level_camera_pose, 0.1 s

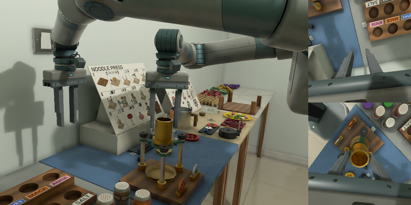R 44 245 778, 0 100 0, -100 0 -6, 63. L -270 255 791, 0 100 0, -56 0 -83, 38. Base. Camera 449, 1 22 98, 100 -5 0
R511561444500600500400500494063 L433564448500600500444500417038 B500500500

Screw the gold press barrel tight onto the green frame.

R511562445500600500400500494066 L432564448
